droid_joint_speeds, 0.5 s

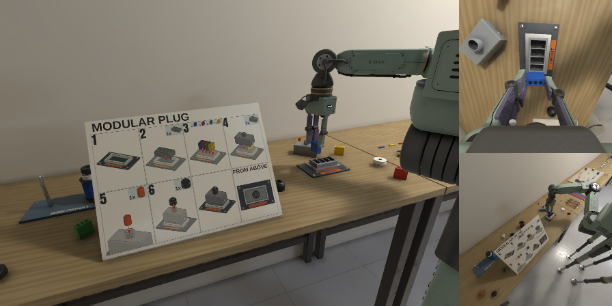R joints 70 105 -78 121 -71 92 -39, 619 -47 110, 0 0 -100, -100 -3 0, 33. Torso joints 610. Base. Camera -10 451 390, 88 -27 -38, -31 -95 -5

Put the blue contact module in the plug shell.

[0.04, -0.02, -0.04, 0.04, -0.04, -0.04, 0.08, 0.76, 0.000, 0.000, 0.000, 0.000]
